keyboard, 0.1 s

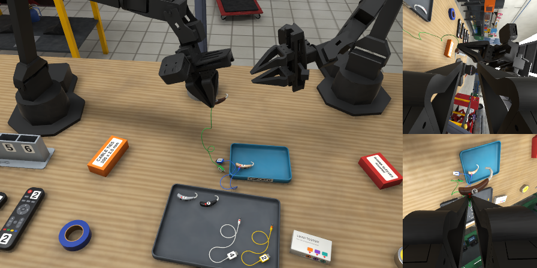R 16 443 542, 32 91 -24, 89 -38 -24, 4. L 114 398 580, -94 23 -26, -22 -97 -4, 22. Camera 633, -1 71 71, 100 1 0

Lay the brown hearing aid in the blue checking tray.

R> a1 f3 s1 x4 L> d5 r3 w2
